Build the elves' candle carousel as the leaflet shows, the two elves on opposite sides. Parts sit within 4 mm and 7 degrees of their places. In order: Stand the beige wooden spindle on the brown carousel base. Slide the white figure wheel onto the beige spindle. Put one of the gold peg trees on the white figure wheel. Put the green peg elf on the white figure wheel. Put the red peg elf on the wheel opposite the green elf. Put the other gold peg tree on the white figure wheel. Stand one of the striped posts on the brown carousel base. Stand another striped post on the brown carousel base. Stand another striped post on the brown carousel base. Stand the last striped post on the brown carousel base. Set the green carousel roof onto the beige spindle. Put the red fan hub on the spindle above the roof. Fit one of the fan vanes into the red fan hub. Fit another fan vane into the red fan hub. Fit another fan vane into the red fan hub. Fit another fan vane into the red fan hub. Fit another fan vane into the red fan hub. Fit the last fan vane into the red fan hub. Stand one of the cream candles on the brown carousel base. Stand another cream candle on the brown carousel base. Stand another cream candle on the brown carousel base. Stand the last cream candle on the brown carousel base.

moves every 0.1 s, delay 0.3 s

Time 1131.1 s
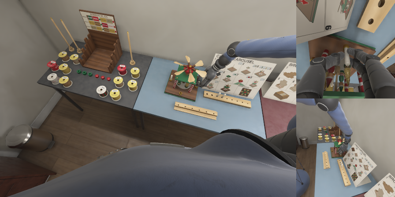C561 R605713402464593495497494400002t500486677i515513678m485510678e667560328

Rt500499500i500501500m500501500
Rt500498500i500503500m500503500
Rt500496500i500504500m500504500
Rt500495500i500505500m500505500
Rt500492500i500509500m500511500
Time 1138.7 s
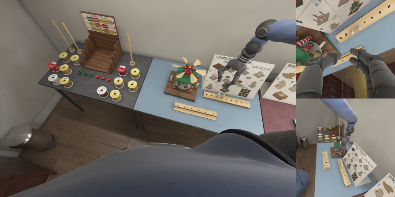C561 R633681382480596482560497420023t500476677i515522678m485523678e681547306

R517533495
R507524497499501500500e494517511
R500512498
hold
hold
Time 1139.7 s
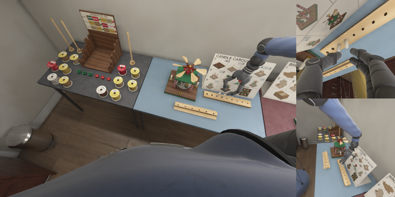C561 R652703377474593475556494417023t500476677i515522678m485523678e679554311

R500524498
R498523499t500504500i500496500m500496500
R499518499
R499512499t500504500m500496500
R499505499m500499500
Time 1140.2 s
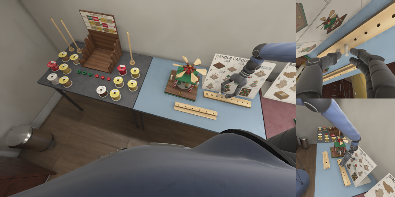C561 R653714377474593474556493417023t500476677i515522678m485523678e676561314

Rm500499500
Rm500499500
Rt500504500i500496500m500496500
Rt500505500i500495500m500496500
Rt500505500i500495500m500496500
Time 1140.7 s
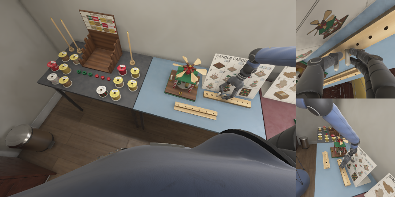C561 R653721377474593475556493417015t500481677i515518678m485519678e675564316

Rt500505500i500495500m500495500
Rt500500499i500499500
Rt500499499m500495500
Rt500499500i500500499m500495500
Rm500495500
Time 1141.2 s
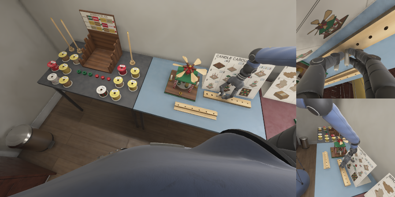C561 R653720377474593475556494417006t500486677i515514679m485514678e675564316

Rt500502500i500497499m500500499
hold
Rt500503499i500496499m500501500
Rt500502499
hold
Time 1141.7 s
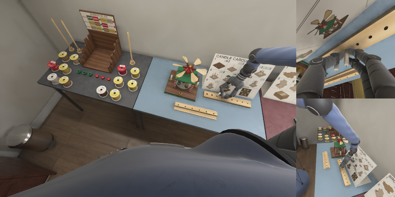C561 R653720377474593475556494417004t500485677i515514678m485508678e675564316

hold
R499497499
R499493499
R499488499
R499485499
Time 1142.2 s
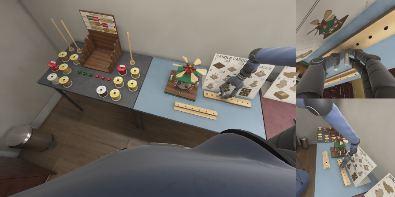C561 R653720377474593475556494417003t500485676i515513678m485510678e675564316

R500486499
R499491499
R499496499
hold
hold
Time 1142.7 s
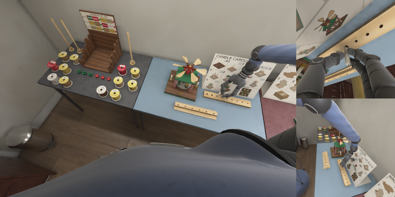C561 R653715377474593475556494417003t500486676i515513678m485510678e676562314

R497490505500501499500
R494481513501502499500
R489472522501503498500
R485467527501504498500
R479465530501504498500e491490517
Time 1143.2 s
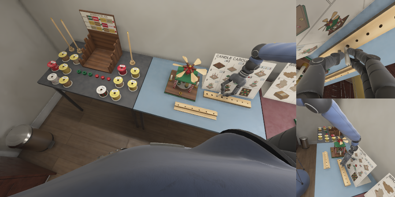C561 R652712379474593476555494417003t500486676i515513678m485510678e676561314

R474466531502504497500e490488519
R470467530502503497500
R467468530502503497500
R466473529502501497500
R464476530502499497500
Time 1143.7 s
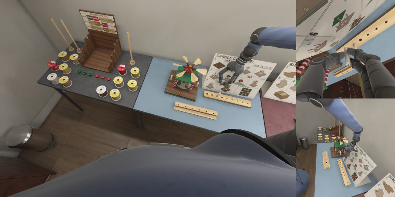C561 R642695395477595480549494413003t500486676i515513678m485510678e674555318

R463480533503497496500
R464484534503495496500
R465490538503492495500
R466497540503489494500e458498546
R469507539503486494500e453500546
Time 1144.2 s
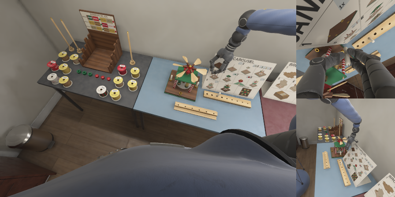C561 R624683412483597484550495413003t500486676i515513678m485510678e666550330

R473515539503484495500
R475523535501484496500
R474531530500485497500
R471534520498487499500
R469536508496490501500
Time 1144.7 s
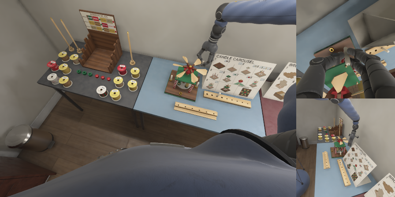C561 R609687434496599486569493428003t500486676i515513678m485510678e645550352

R468532497494494503500
R469526489493496504500
R475519486494498504500
R481513487495499504500
R489505492497500502500
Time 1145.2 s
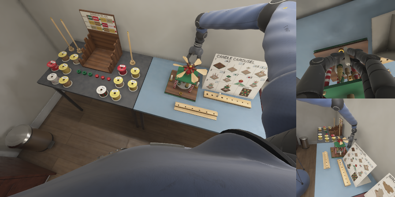C561 R595704441498597478581489442003t500486676i515513678m485510678e619563368

hold
R500498498
hold
hold
hold
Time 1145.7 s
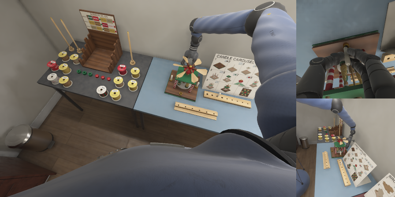C561 R586711437493595470582488444003t500486676i515513678m485510678e611569370

R501499499
R502500499
hold
R500498499
R500498499
hold
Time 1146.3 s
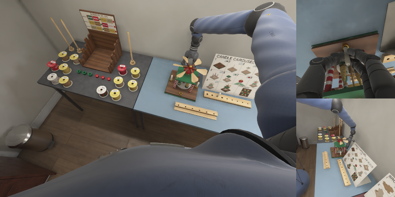C561 R587711437493595470582488444003t500486676i515513678m485510678e611569370

hold
hold
R499501498
R499504498
hold
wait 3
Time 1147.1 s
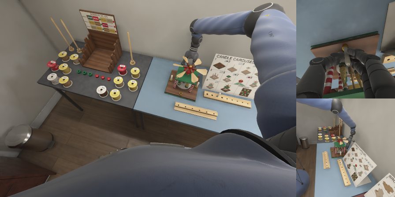C561 R587713437493595470582488444003t500486676i515513678m485510678e611570371

R499501499
R498504500
R498506500
R498505499i500499500
R499502498t500501500
R500499498t500499500i500501500m500501500
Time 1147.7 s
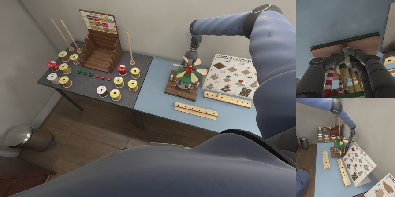C561 R587714437493595470582488444003t500486676i515513678m485510678e610571371

Rt500497500i500502500m500503500
Rt500496500i500504500m500504500
Rt500495500i500505500m500505500
Rt500492500i500510500m500514500
Ri500509500m500511500
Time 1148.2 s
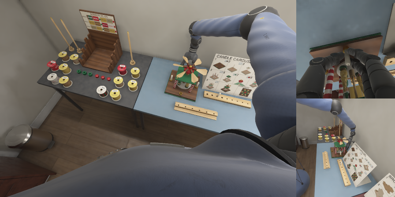C561 R587716438493595470582488444004t500485676i515513678m485510678e609573371

Ri500505500m500508500
Rm500502500
hold
hold
R505493502501500500500
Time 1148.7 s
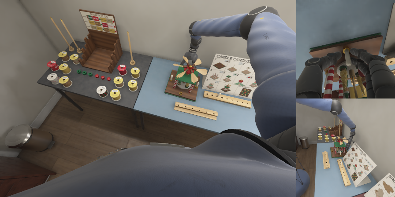C561 R587716438493595470582488444024t500476676i515523678m485523678e609573371

R512487505503500500500
R518480506505501500500t500501500i500498500m500498500
R522474503505502500500t500499500i500499500m500499500
R525466500506504500500t500501500i500499500m500499500
R527461495507507499500e543473481
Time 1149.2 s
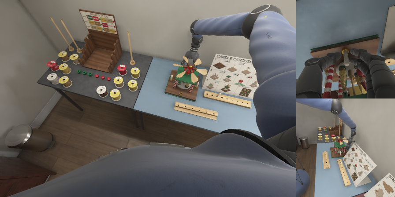C561 R589714439493596471582489444025t500476676i515523678m485523678e611571370

R528459486507512497500e548469475
R526461477506518497500e552476467
R525467471506524497500e554485459
R524475467506529498500e553493457
R521482468505533499500
